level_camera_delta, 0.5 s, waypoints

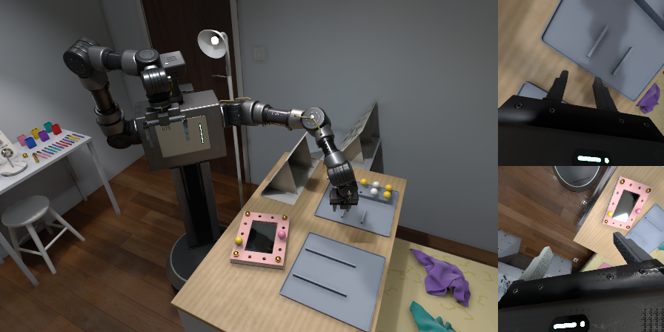R -307 548 933, 0 100 0, 96 0 27, 110. L 343 987 1013, 7 95 32, 99 -4 -11, 45. Base. Camera 1100, -4 59 81, 100 6 0

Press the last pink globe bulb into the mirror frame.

R500500500 L602500667497467503500 B500500500
